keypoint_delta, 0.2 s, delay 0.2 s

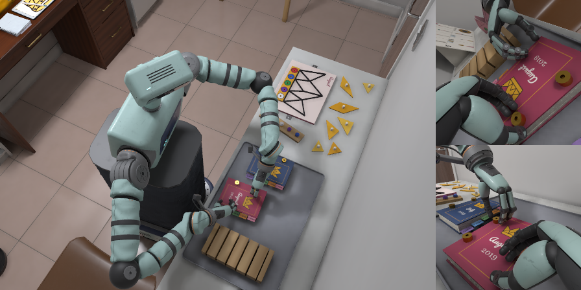R 6 1390 542, 9 71 70, 99 -1 -11, 22, tips 13 22 104, 20 57 105, 5 57 105. L 128 1389 595, 0 100 1, 35 -1 94, 23, tips 12 -21 105, 20 -57 105, 5 -57 105. Base. Camera 1438, -1 87 50, 100 2 0

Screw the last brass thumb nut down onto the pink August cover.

R501504500494500500503500499t500500500i500500500m499505501 L500500500462500498533500502t500500500i500500500m500500500
